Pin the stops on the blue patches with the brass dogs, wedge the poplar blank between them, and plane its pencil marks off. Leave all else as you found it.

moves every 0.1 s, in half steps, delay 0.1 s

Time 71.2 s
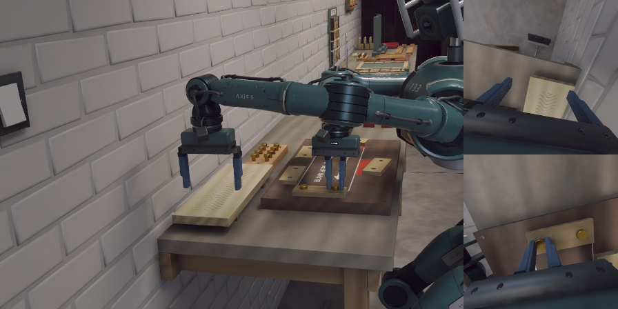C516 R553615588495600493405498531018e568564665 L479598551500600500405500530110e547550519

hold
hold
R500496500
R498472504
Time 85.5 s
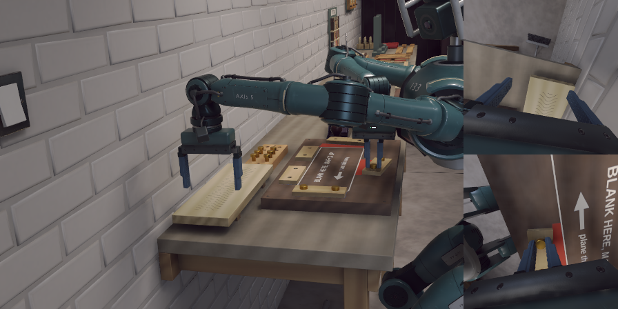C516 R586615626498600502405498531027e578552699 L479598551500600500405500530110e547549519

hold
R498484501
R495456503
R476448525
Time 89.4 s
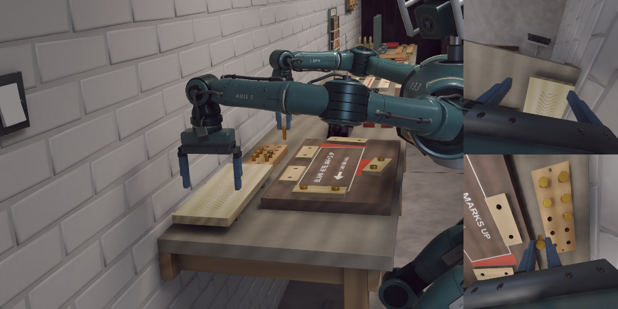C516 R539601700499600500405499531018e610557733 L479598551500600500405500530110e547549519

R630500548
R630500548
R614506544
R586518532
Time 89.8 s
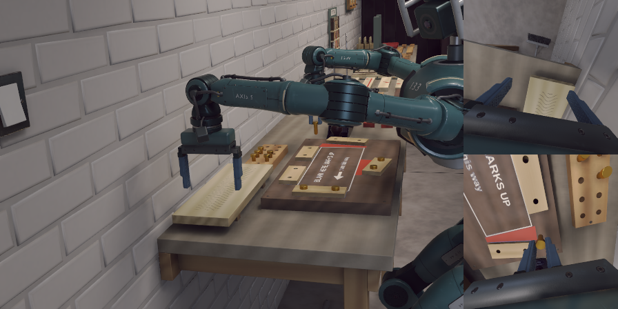C516 R568601711499600500405499531018e635561742 L479598551500600500405500530110e547549519

R553520519
R523512508
hold
R500500500
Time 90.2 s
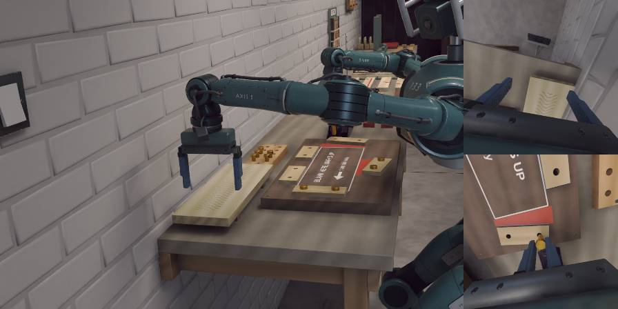C516 R575604714499600500405500531018e643564743 L479598551500600500405500530110e547549519

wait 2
R504512502503500500500
R508528504504500502500
R507538503
R503538500
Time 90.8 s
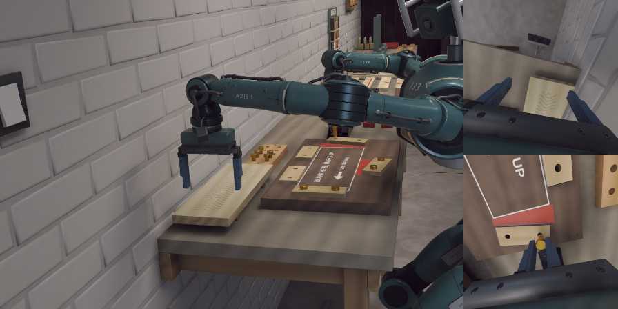C516 R576609714499600502405498531018e644565743 L479598551500600500405500530110e547549519

R502536499
R501534502
R503524500
hold
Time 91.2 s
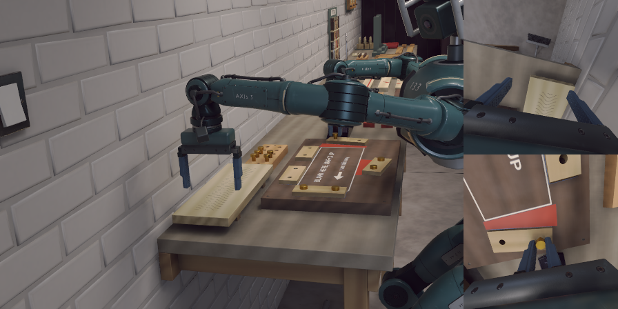C516 R576614714498600501405498531018e645567743 L479598551500600500405500530110e547549519

hold
hold
R501504502500500497513
hold
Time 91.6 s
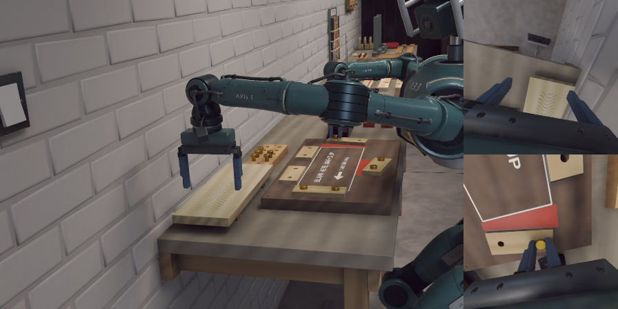C516 R576615714498600502405498531020e645567743 L479598551500600500405500530110e547549519

hold
hold
R499484498
R494456499
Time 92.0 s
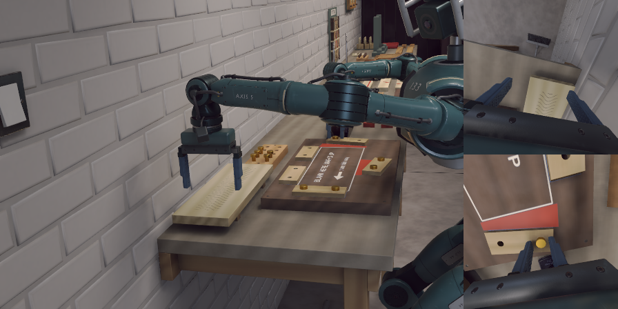C516 R576615714499600502405499531031e645566743 L479598551500600500405500530110e547549519

R464448491e464476498
R419466479e414470490
R385488469
R373500465
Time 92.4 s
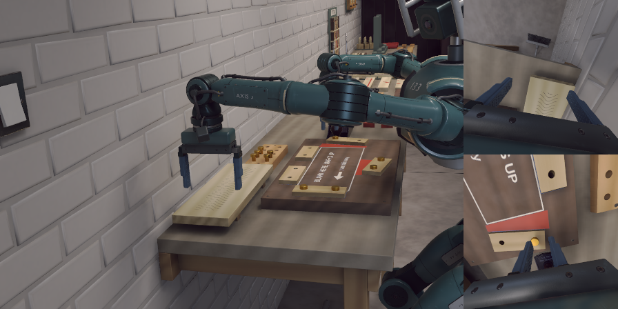C516 R562607710500600502405499531031e629561741 L479598551500600500405500530110e547549519

R373502465498500501500
R373504465
R370504465
R370504465
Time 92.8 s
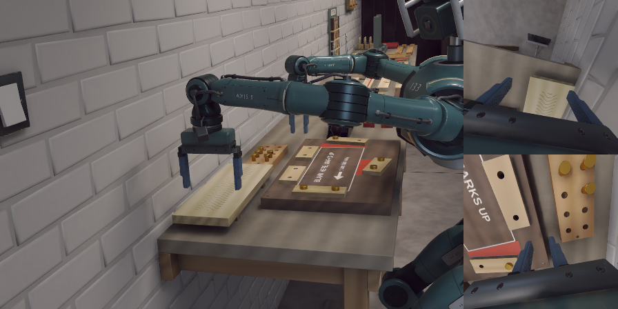C516 R539607704500600501405500531031e604560731 L479598551500600500405500530110e547549519

R379512468498500501500
R395528473
R426540482
R464544491
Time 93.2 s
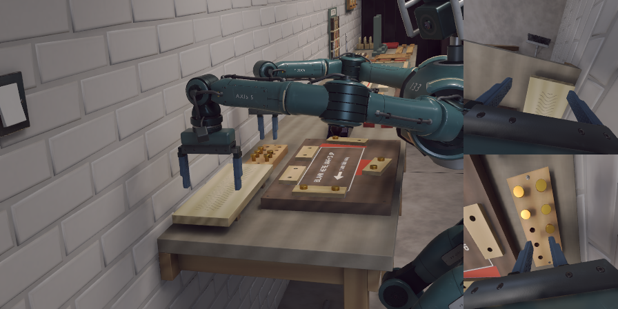C516 R515610698500600499405500531031e586562715 L479598551500600500405500530110e547549519

R492534499
hold
hold
hold
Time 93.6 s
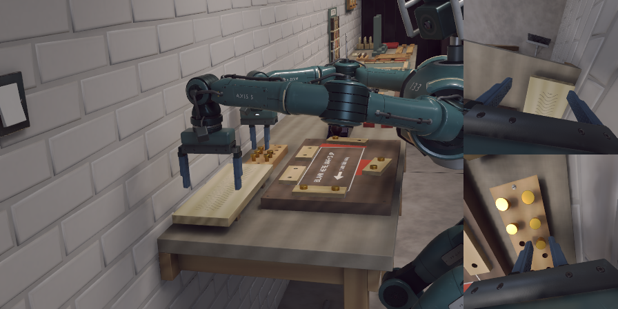C516 R513616697500600500405500531031e586564715 L479598551500600500405500530110e547549519

hold
R498500501500500500478
hold
hold
hold
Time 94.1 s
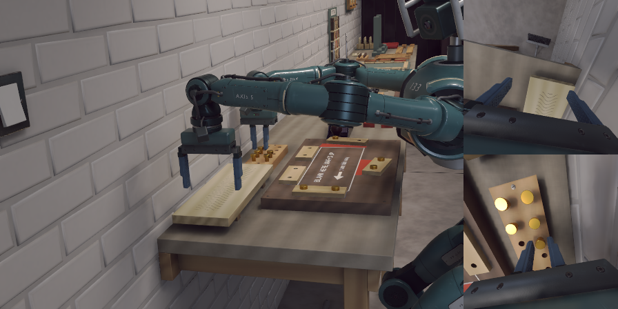C516 R513616697500600500405500531019e586564714 L479598551500600500405500530110e547549519

hold
hold
R502488499
R500464500
R511440502e512464506
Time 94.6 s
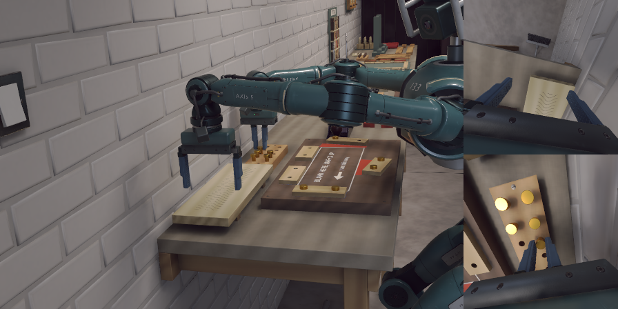C516 R513614697500600500405500531018e586563714 L479598551500600500405500530110e547549519

R531424502
R566436507
R600466510
R626492511
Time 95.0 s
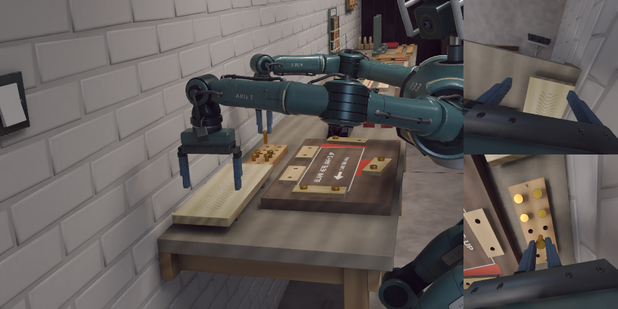C516 R522601698499600500405499531018e596556723 L479598551500600501405500530110e547549519

R634500513
R636500512
R634500513
R633500511
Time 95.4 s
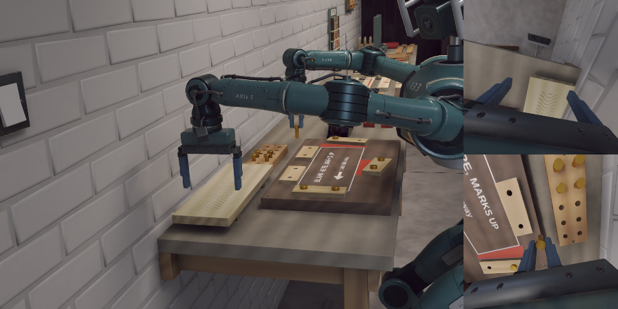C516 R550601700499600500405499531018e618558737 L479598551500600501405500530110e547549519

R634500513
R633498511
R634498513
R617506510
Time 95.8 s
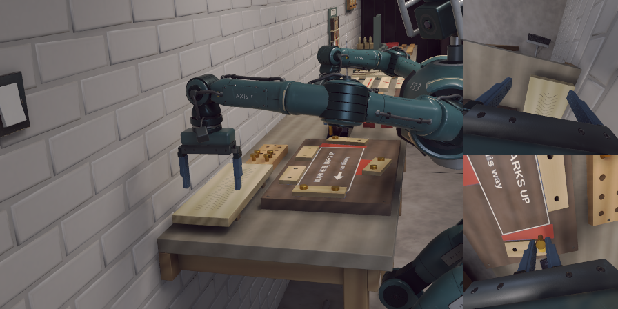C516 R577601703498600500405498531018e642563743 L479598551500600501405500530110e547549519

R588520506
R554522503
R524512503
hold
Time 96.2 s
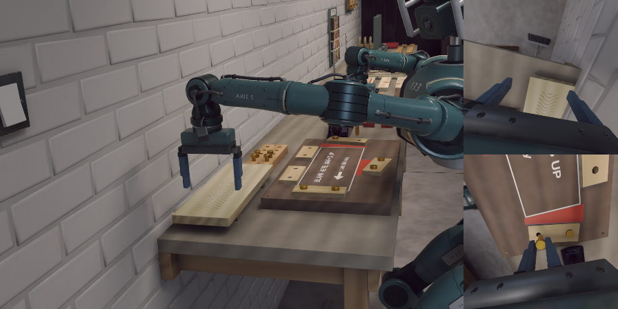C516 R594604704499600500405499531018e656566743 L479598551500600500405500530110e547549519

hold
hold
hold
R500514500
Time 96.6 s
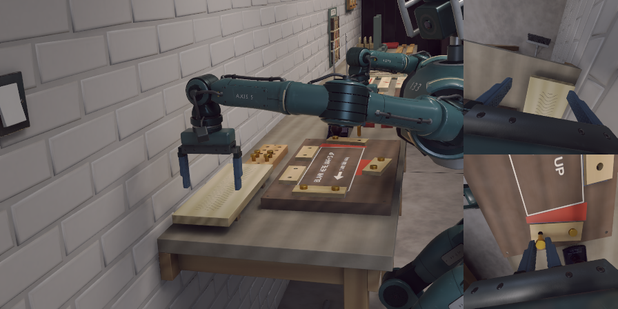C516 R593604704499600500405499531018e656566743 L479598551500600500405500530110e547549519

R502530499503500500500
R502536499
R502536499501500502500
R500536500
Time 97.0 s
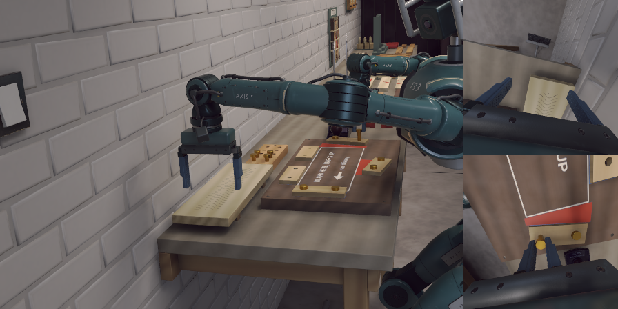C516 R594611704499600501405499531019e657568743 L479598551500600500405500530110e547549519

R500534500
R500522500
hold
hold
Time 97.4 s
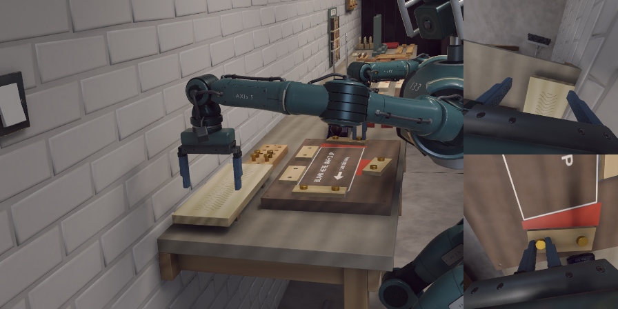C516 R594616704499600501405498531018e658568743 L479598551500600500405500530110e547549519

hold
R501500502500500500513
hold
hold
hold
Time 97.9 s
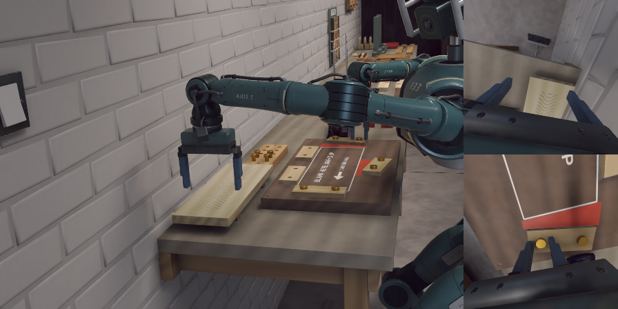C516 R594616704498600501405498531031e658568743 L479598551500600500405500530110e547549519

R499484498
R494456499
R467450491e455476502
R423468478
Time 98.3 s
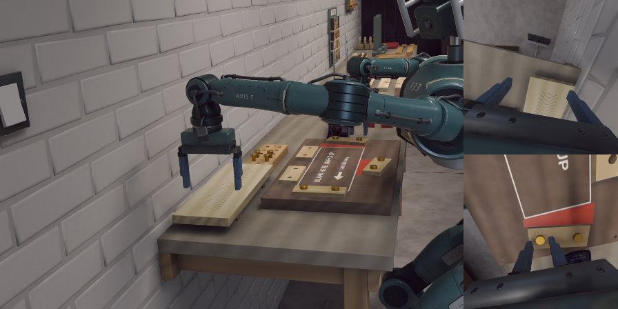C516 R591609704498600501405498531031e654566743 L480598551500600500405500530110e547549519

R389486471
R375498466
R375502466
R374504464
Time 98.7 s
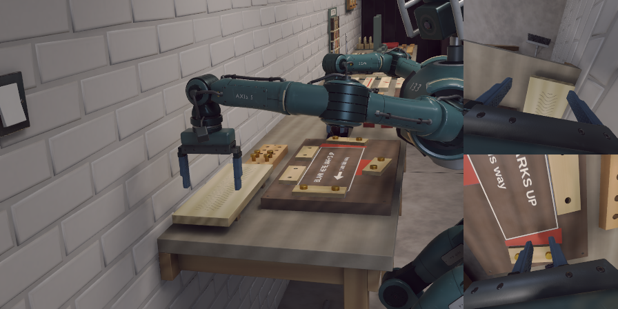C516 R567607697499600501405499531031e627561741 L479598551500600500405500530110e547549519

R375504466498500501500
R375504466
R375502466e397490441
R373502465500500500500
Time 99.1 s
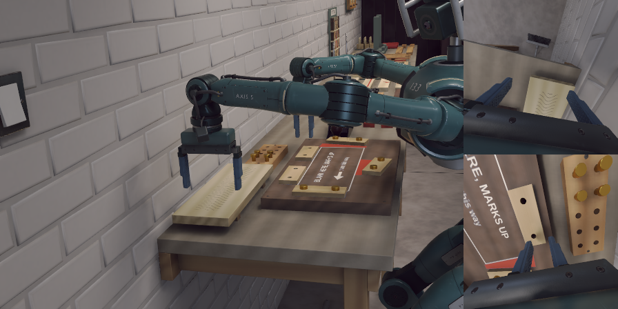C516 R541607690500600500405500531031e604559730 L479598551500600500405500530110e547549519

R383512470
R400530473
R431542482
R467544491
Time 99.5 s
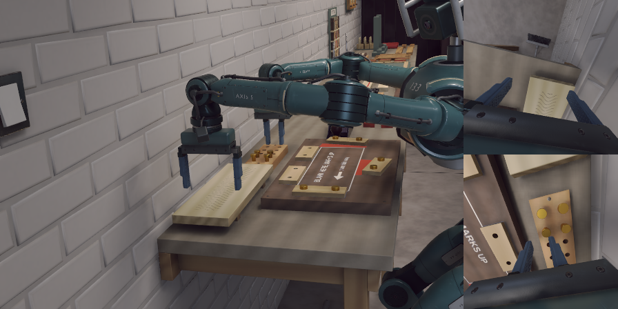C516 R521612684501600500405501531031e588561716 L479598551500600500405500530110e547549519

R491532501
R500516503
hold
hold
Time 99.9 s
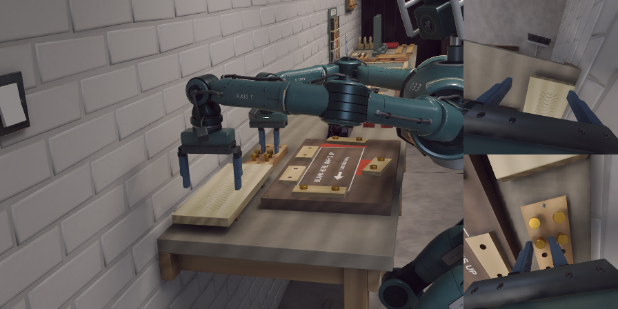C516 R519616684500600500405500531031e587563716 L479598551500600500405500530110e547549519

hold
R500500500498500501478
hold
hold
hold
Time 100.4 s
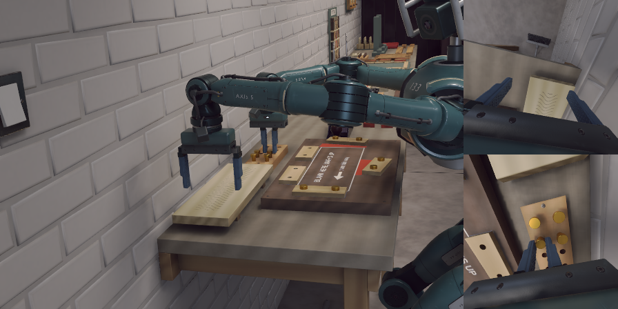C516 R519616684499600500405499531019e587563716 L479598551500600500405500530110e547549519

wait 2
R500490500
R500470500
R506444501
R514422502
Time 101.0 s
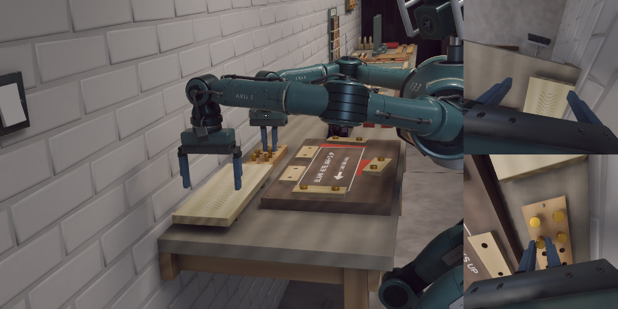C516 R520612684499600500405499531018e588560716 L479598551500600500405500530110e547549519

R540432508
R579462515
R608490521
R615498521e586498566
